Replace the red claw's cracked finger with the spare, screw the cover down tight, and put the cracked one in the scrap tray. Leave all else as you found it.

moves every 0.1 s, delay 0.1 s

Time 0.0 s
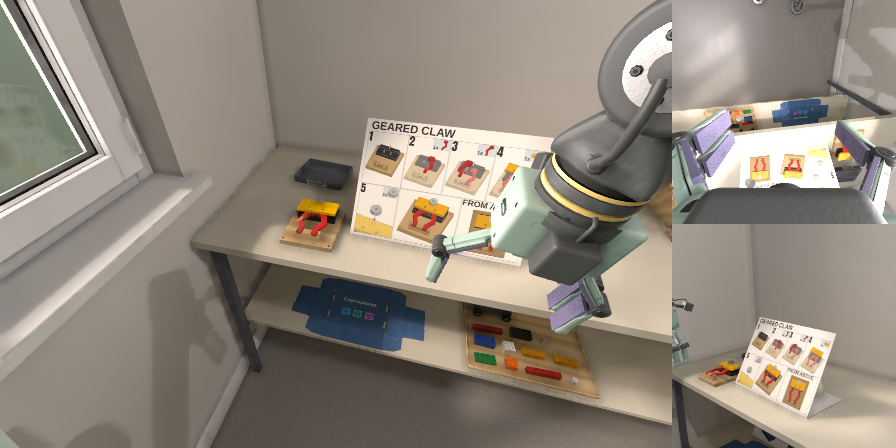C539 R543569305492599515406488531120e586543222

hold
R500497500
R500492500e500492500
R500487500e500486500
R500488500e500487500
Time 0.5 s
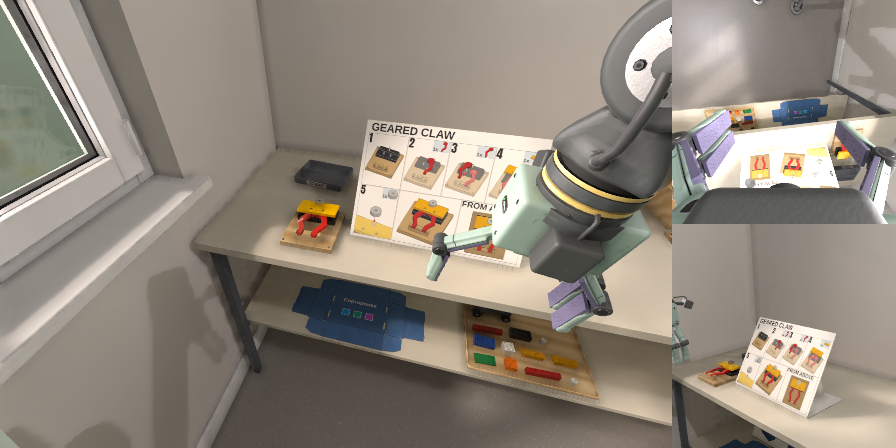C539 R543569305492599515406488531120e586544222

R500494500e500493500
hold
hold
hold
hold
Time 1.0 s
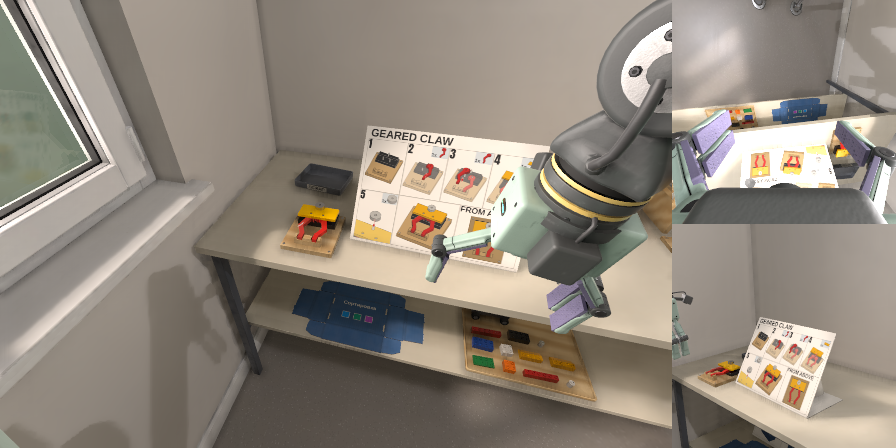C539 R543569305492599515406488531120e586543222

B502500502
B509501508
B520503516
B532505526
B543507535
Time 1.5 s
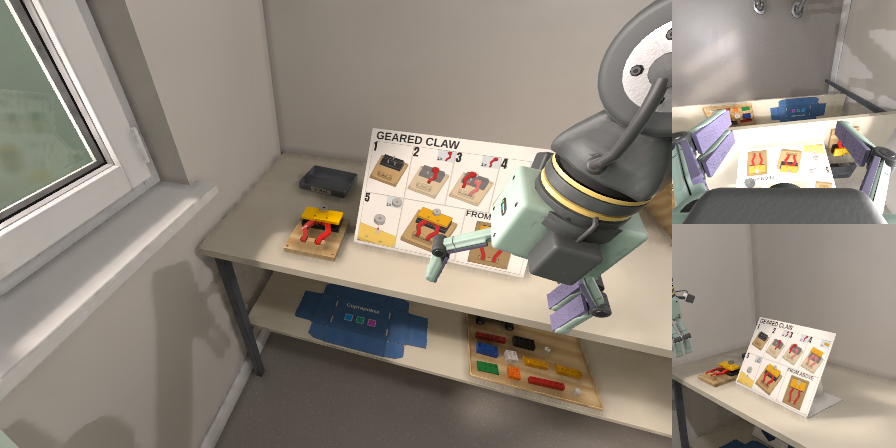C539 R543569305492599515406488531120e586543222

B550509541
B556510546
B561511550
B563512552
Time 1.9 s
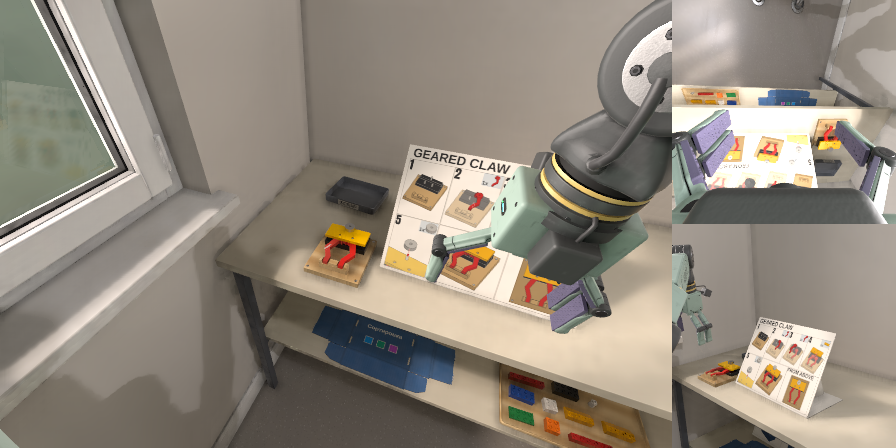C539 R543569305492599515406488531120e586543222

B563512552
B561511551
B557510548
B552509544
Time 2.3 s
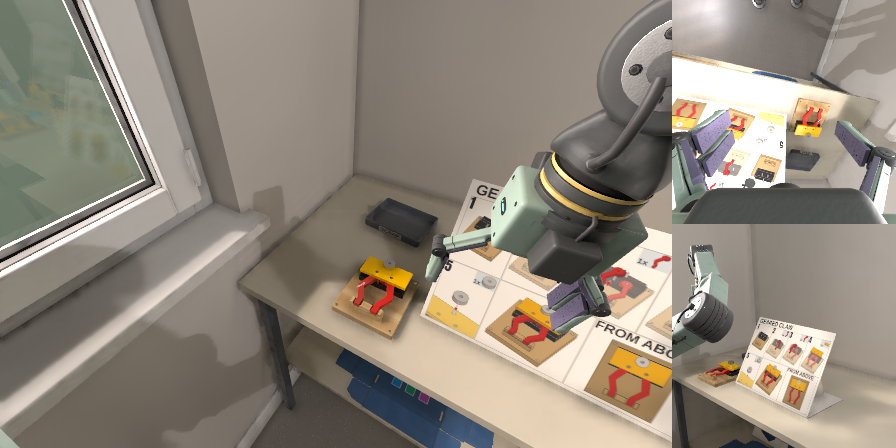C539 R543569305492599515406488531120e586543222

B544508537
B535506529
B526504521
B514502512
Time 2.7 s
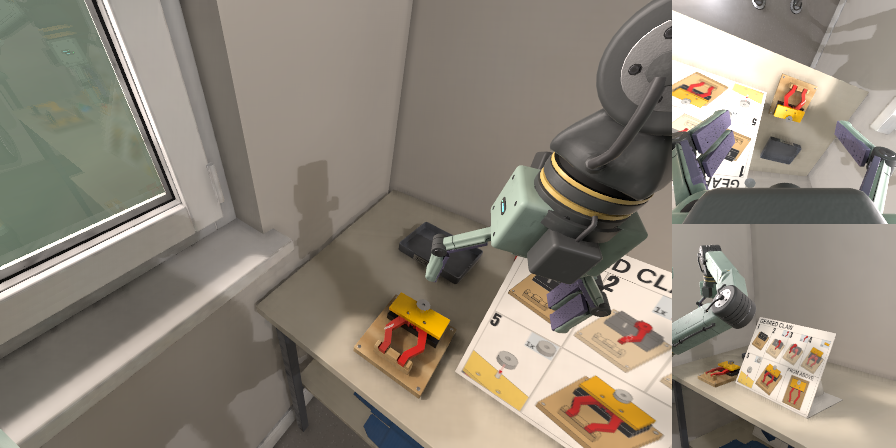C539 R543569305492599515406488531120e586543222

hold
hold
hold
hold
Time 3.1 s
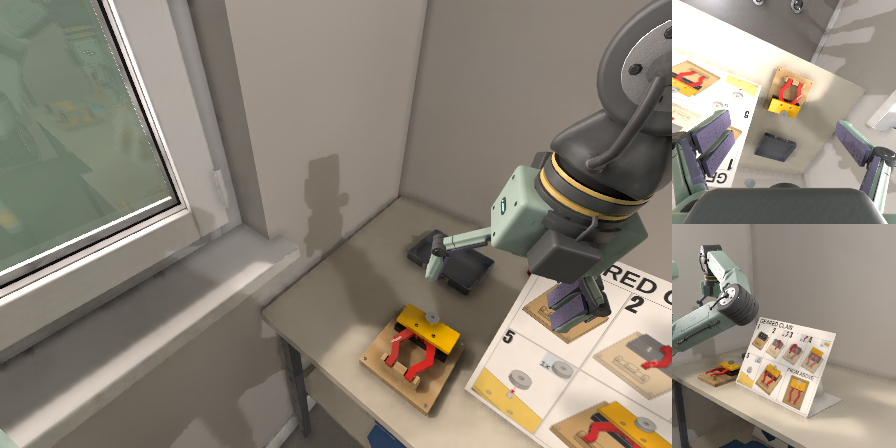C539 R543569305492599515406488531120e586543222

hold
hold
R500508505501504500460
R501517511501509499460
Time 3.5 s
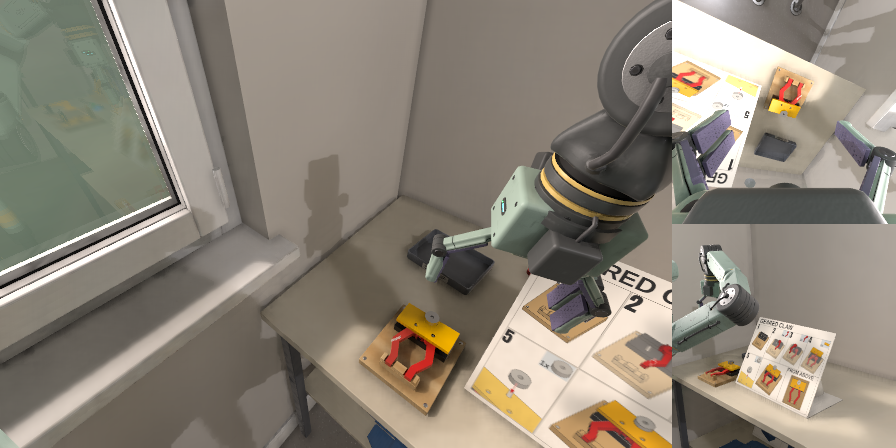C539 R543569305492599515406488531120e586543222

R501524515502513499460e500499504
R500527518503515499460e507508511
R501529519503516499460e506506513
R501529519503516499460e506506514
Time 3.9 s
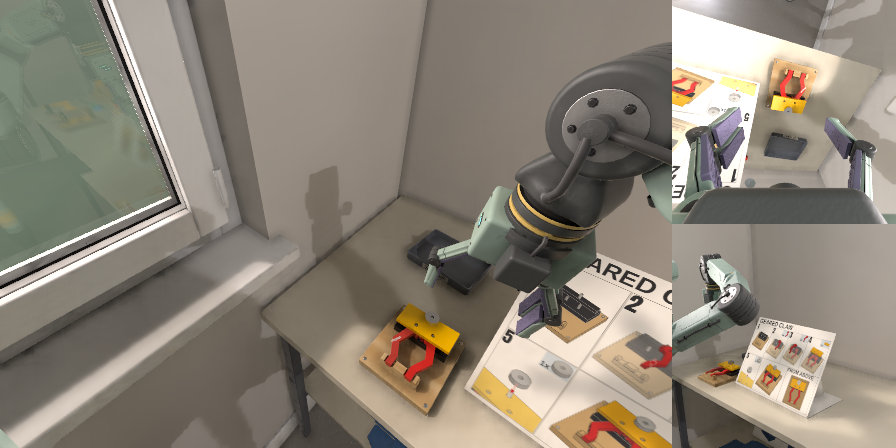C539 R543579311497598518413488548096e587544224

R500530519504517499463e507509517
R501529520504516499500e506507516
R501530520505516499500e508512519
R500529519505516499500e508512519
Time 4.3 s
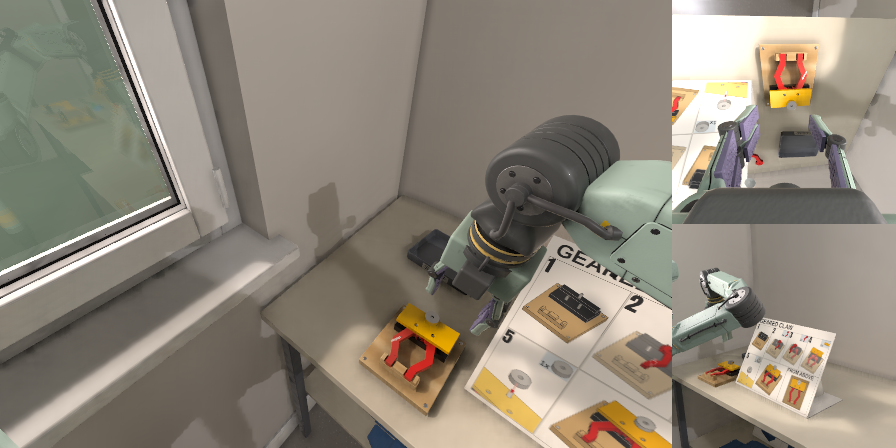C539 R544592320503597522427487567059e590546231

R500529519505516500500e504504517
R501527518505515500500e501498515
R501523515504513500500
R500517511503509500500
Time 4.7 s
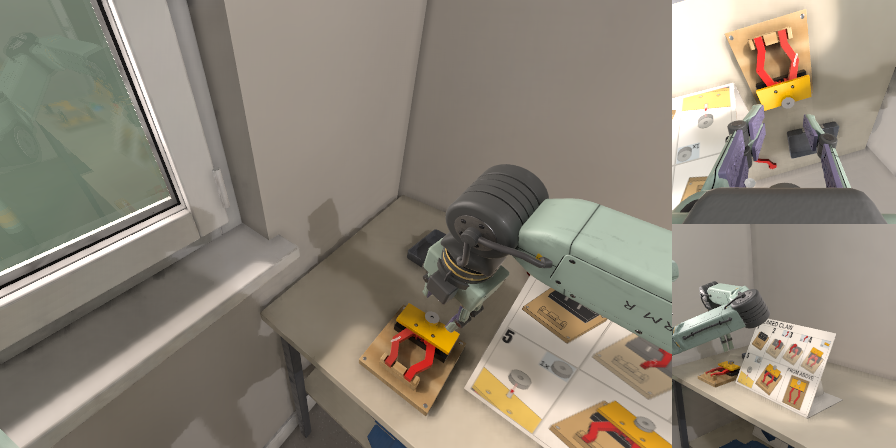C539 R544605328510596527445482582050e592549239

R500509506503505500500
R500503502
hold
hold
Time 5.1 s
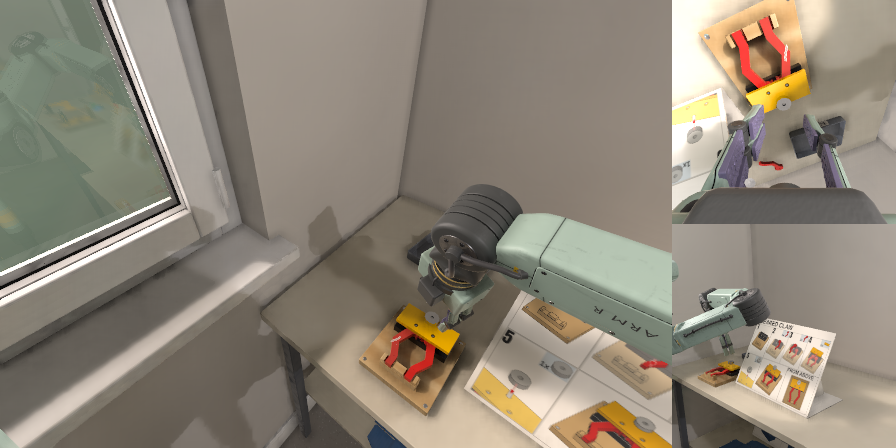C539 R544610331513595530452480586050e592548242

R500503502496503502500
R501507504493505505500
R503511507490507506500
R503513507488508506500
